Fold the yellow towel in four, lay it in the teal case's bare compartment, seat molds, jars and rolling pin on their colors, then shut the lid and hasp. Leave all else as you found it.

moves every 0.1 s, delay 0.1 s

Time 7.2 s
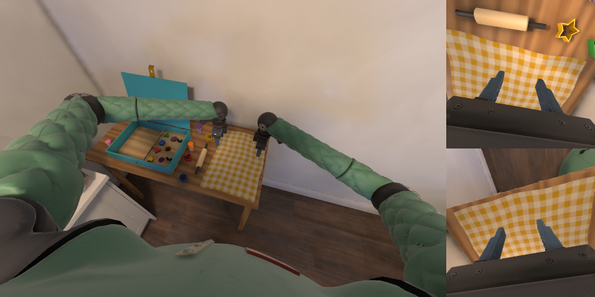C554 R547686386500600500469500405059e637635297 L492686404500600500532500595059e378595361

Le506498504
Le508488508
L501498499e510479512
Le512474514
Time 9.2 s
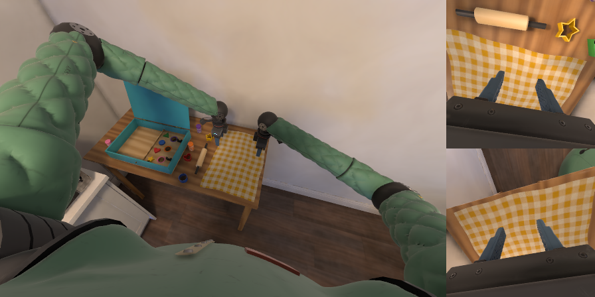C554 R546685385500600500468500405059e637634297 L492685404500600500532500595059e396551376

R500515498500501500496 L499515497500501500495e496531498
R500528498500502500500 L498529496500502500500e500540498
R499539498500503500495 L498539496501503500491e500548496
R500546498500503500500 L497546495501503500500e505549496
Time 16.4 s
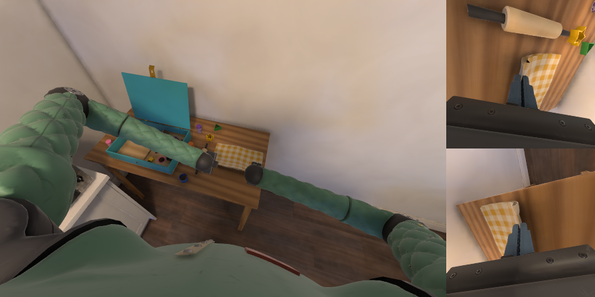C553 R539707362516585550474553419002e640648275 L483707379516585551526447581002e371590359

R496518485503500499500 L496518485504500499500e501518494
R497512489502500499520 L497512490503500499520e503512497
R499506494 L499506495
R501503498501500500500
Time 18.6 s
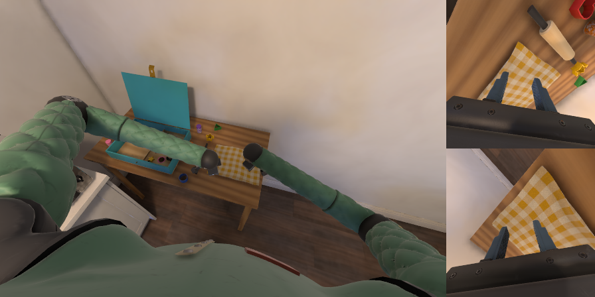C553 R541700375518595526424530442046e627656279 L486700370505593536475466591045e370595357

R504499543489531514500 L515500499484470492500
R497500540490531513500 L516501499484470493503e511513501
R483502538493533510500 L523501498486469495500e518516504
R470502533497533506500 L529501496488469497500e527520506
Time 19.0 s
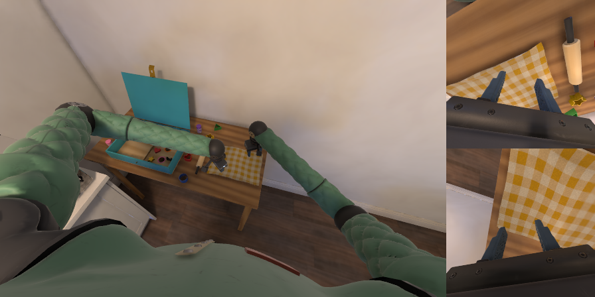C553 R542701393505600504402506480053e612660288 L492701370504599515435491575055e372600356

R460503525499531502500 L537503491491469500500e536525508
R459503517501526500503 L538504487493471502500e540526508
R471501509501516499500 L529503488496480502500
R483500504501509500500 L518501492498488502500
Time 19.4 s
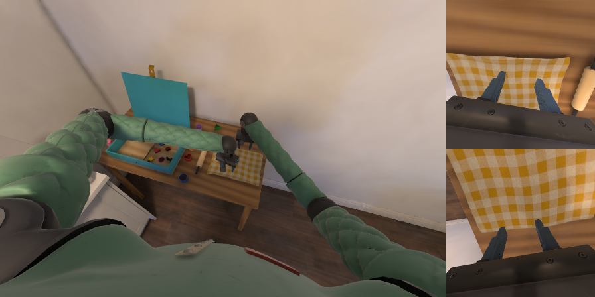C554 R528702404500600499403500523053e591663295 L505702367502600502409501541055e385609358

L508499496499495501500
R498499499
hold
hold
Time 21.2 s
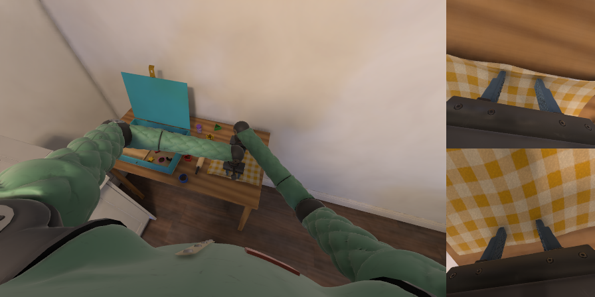C554 R522720406500600499405500531056e582666294 L512720365500600500405500531055e394620356

R501500500500500500497
R501500499500500500496
R501500499
R501500499500500500503
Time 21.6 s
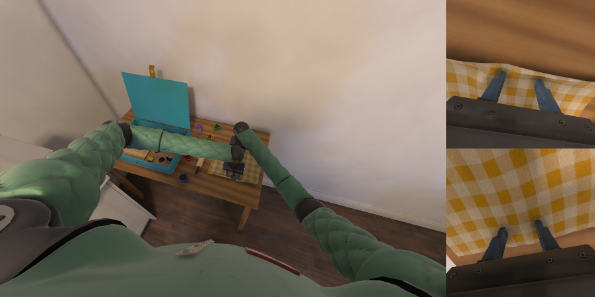C553 R522720407500600500405500531052e582666295 L512720366500600500405500531055e395620357

hold
hold
hold
hold
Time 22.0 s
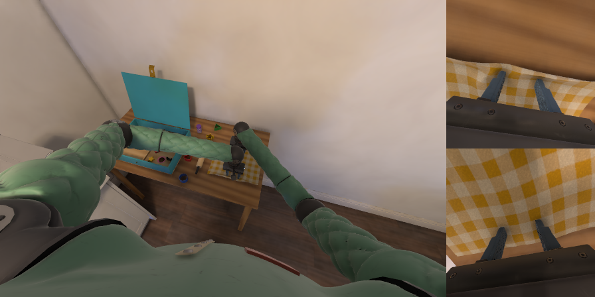C553 R522720407500600500405500531055e582666295 L512720366500600500405500531055e395620357

hold
L500500499
L500501499
R501501499
R501501499500500500490 L500501498500500500490
R501501499500500500490 L500501499500499500490
R501501499500499500490 L500501499500499500490
R501501499500499500492 L501501498500499500492
R501501499500499500490 L501501498500499500490
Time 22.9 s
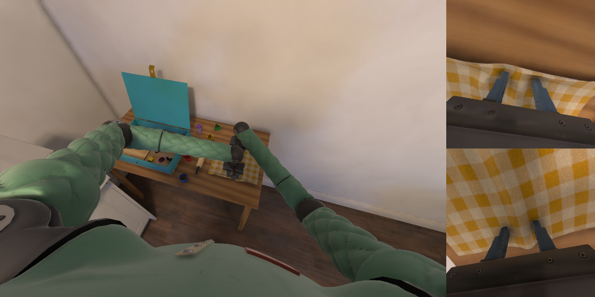C553 R522720407500600500405500530045e582666295 L512720366500600500405500530045e395620357

R501501499500499500490 L501501498500498500490
R501501499500498500500 L500501498500498500490
R501501498500498500490 L500501498500498500490
R501501498500498500490 L500501499500498500490
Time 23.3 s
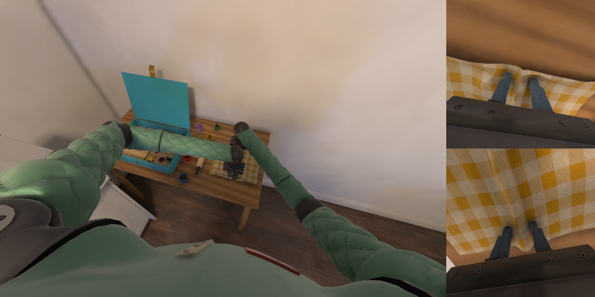C553 R522720407500600500404500528032e583666295 L512720366500600500404500528032e394621356

R501501499500499500490 L500502498500499500490
R501501499500499500490 L500501498500499501490
R501501499500498500490 L500501498500498501492
R501501498500498500492 L500501498500498500492
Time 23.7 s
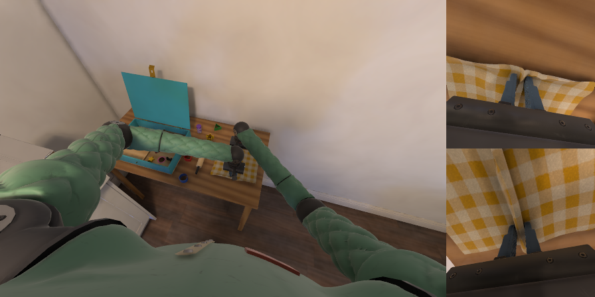C553 R522720407500600500403500526013e583666295 L512720366500600500403500526010e394621356

R501501498500498500494 L499502498500498500495
L500502498500499500495
R501501499500499500500 L500501498500499500500
R501501499500499500500 L500501498500499500500
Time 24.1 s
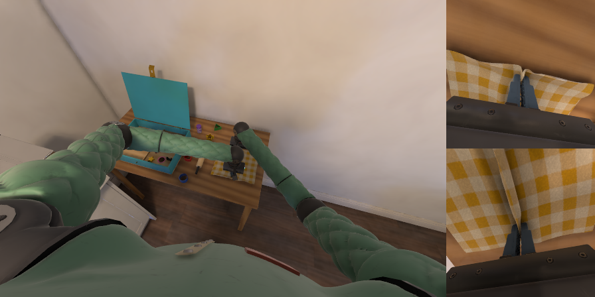C553 R522720407500600500403500524005e583666296 L512720366500600500403500524004e394621356

R501501499500499500500 L500501498500499501500
L500501498500499501490
hold
hold
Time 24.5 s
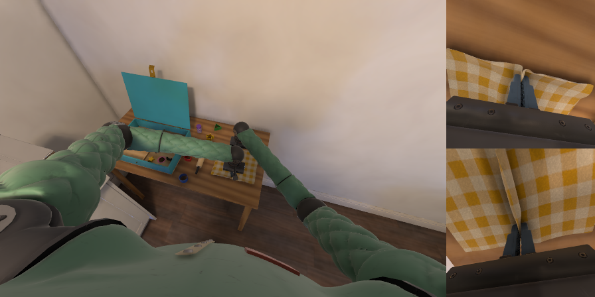C553 R522720407500600500403500523005e583665296 L512720366500600500402500522003e394621356

hold
R501493499 L500493498
R501483499 L500483498
R501469500 L500469498
R500460499 L500460498e495483508
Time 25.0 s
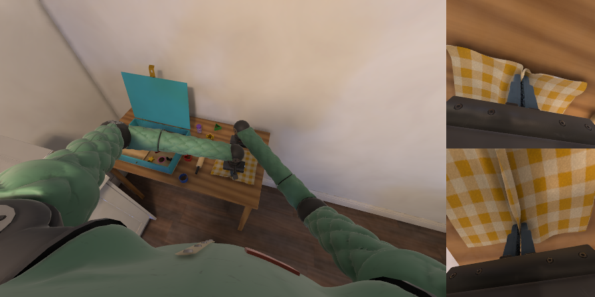C554 R522716406500600500403500523005e584665295 L512716365500600500402500522003e393620356

R500456499 L500457497e495481509
R500459499 L500460497e496483508
R501470500 L500472498e498489505
R501482500 L501483499
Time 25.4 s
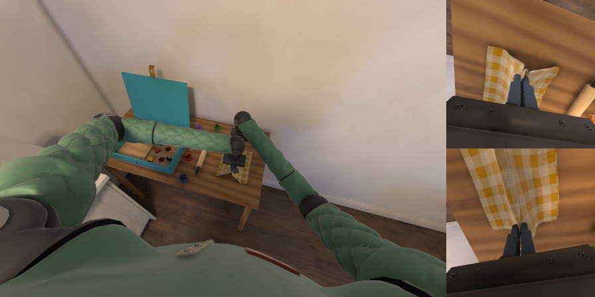C554 R522700406500600500403500523005e586663298 L511700365500600501402500522003e390613358

R501492500
L501498498
hold
hold
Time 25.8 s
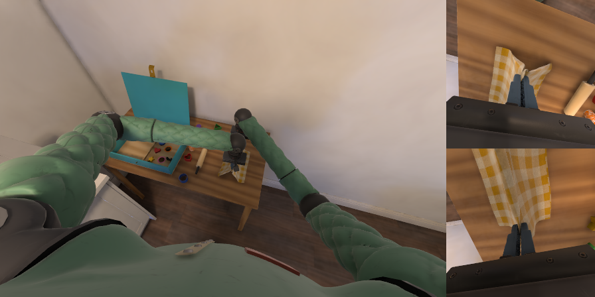C554 R522698406500600500403500523005e586662299 L512697365500600500402500522003e390612359

hold
R501493500 L501494498
R501485501 L501487499
R501472502 L501474501
R501461504 L502462502
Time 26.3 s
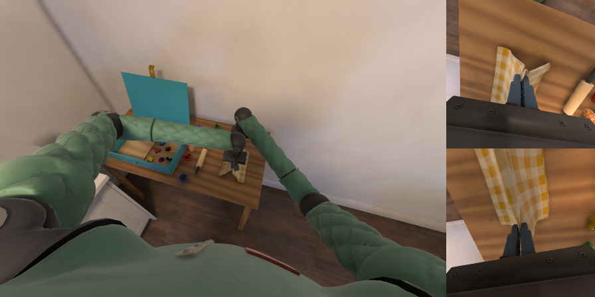C554 R522695407500600500403500523005e586662299 L512695365500600501402500522003e389611359

R502449505 L503450504e499477511
R503444506e503481525 L503447504e500474512
R503443506e516470532 L502445505e500474511
R503445506e528460536 L502448504e500477509
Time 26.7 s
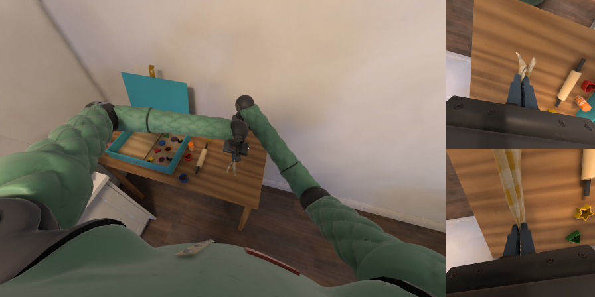C554 R523677408500600500403500523005e587658305 L512677367500600501403500522003e388602363

R503457504e527461532 L502459503
R502470502e520470524 L502472501
R501482501e513478517 L501484500
R501489500e508484511 L501492499
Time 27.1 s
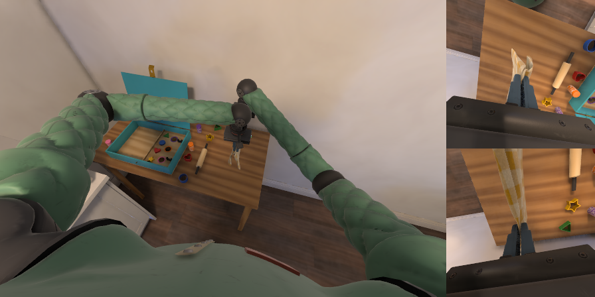C554 R523660410500600500403500523005e598644316 L513660369500600500402500522003e388594366

Re503491507 L501496498
hold
R501498499
hold
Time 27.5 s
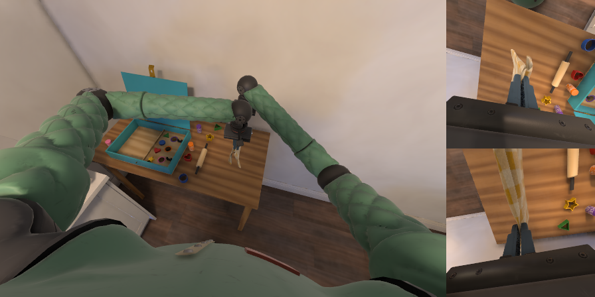C554 R523658411500600500403500523005e601641318 L513658369500600500402500522003e388593366

hold
hold
hold
hold
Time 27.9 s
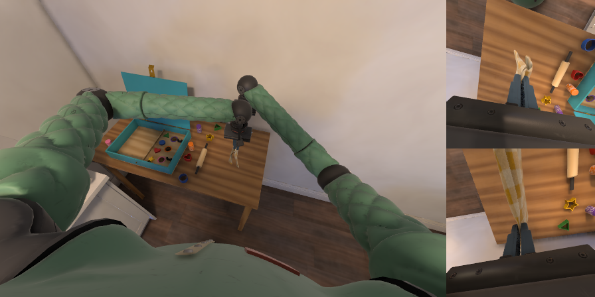C554 R523658411500600500403500523005e601641318 L513658369500600500402500522003e388593366

hold
hold
hold
B500499503
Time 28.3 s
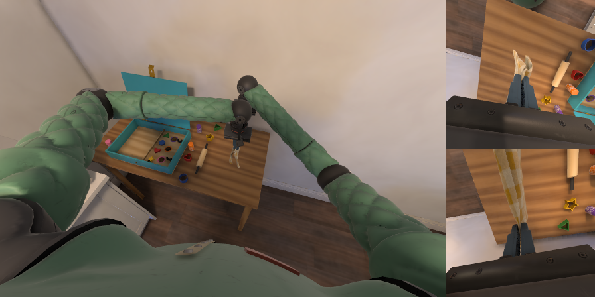C554 R523658411500600500403500523005e601641318 L513658369500600500402500522003e388593366

B500498511
B500496521
B501494530
B501492540
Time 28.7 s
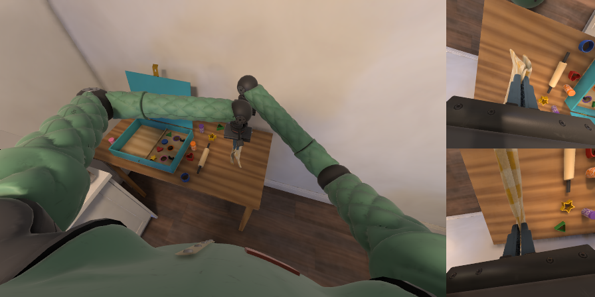C554 R523658410500600500403500523005e601641318 L513658369500600500402500522003e387593366

B501491550
B501489559
B501488566
B501487571
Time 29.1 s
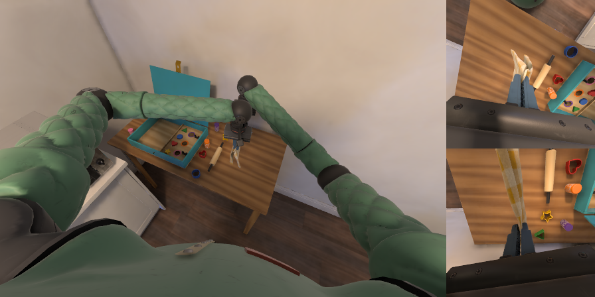C554 R523658410500600500403500523005e601641318 L513658369500600500402500522003e387593366

B501486576
B502485581
B502484584
R501498500 B502484583
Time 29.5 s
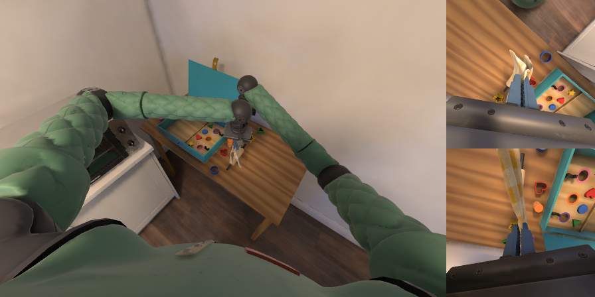C554 R523658410500600500403500523005e601641318 L513658369500600500402500522003e388593366

B502485585
B502485583
B501485580
B501486577
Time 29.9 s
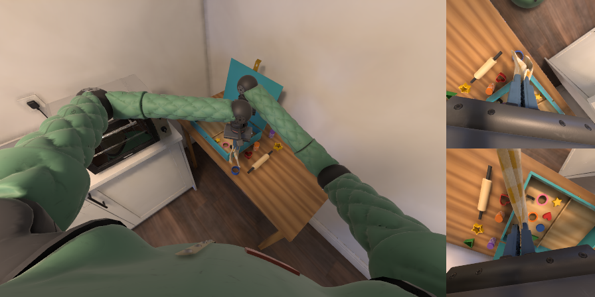C554 R523658411500600500403500523005e601640318 L513658369500600500402500522003e388593366

B501487571
B501488563
B501489557
B501491548
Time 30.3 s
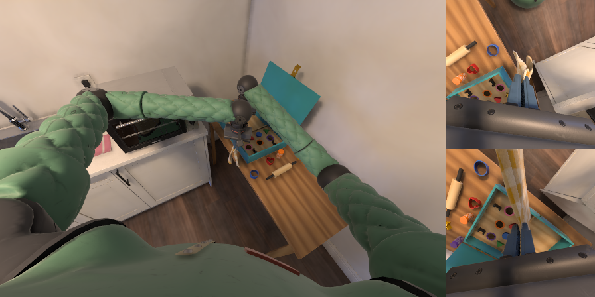C554 R523658411500600500403500523005e601640318 L513658369500600500402500522003e388593366

B501493539
B501495528
B500497518
hold
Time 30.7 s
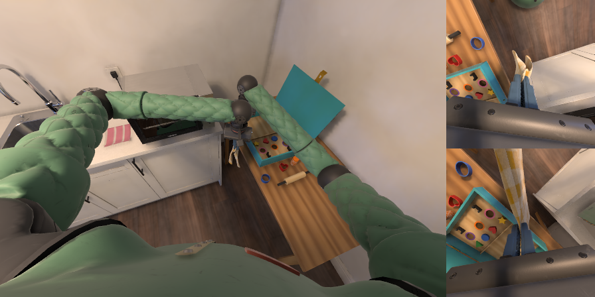C554 R523658411500600500403500523005e601640318 L513658369500600500403500522003e388593366

hold
hold
hold
hold
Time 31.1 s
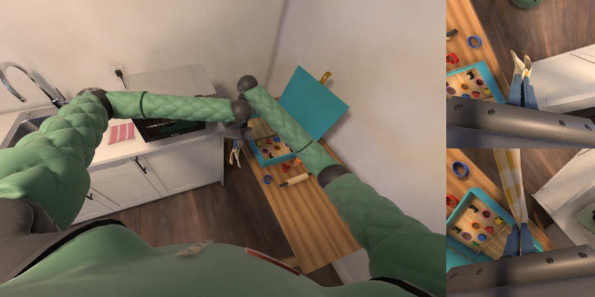C554 R523658411500600500403500523005e601640318 L513658369500600500403500522003e388593366

hold
R501498498
R501498498
R502498500 L502499500
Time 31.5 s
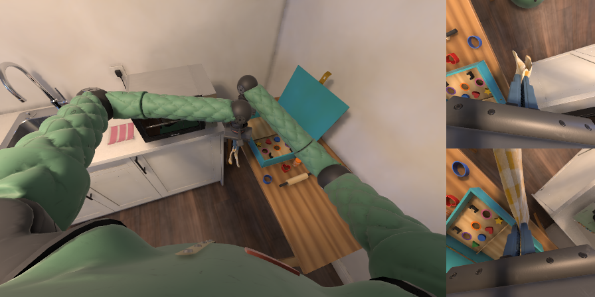C554 R523658411500600500403500523005e601640318 L513658369500600500403500522003e388593366

R503498504501501501500e502492506 L504499504501502501500
R508497510502504502500e510485509 L506500511501504501500
R516497519503507502500e519476512 L507501521502507502500
R525498528504511503500e520475512 L509501533503511504500
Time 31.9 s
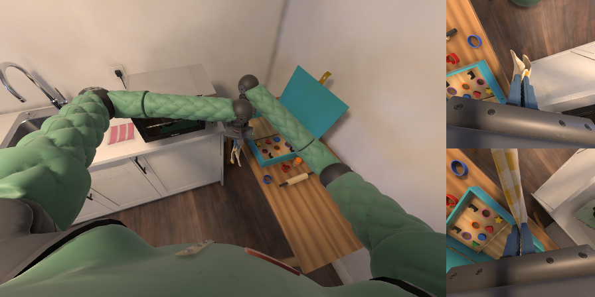C554 R525658413499600501403499525005e604638319 L514658372499600501403499525003e390593367

R534497538505514505500e513482508 L513501545505514505500
R538497543505517506500e505490505 L515502552506516506500
R540497544506518507500e500494505 L516501556506518506500
R538498543506518506500e498493506 L515500556506518506500
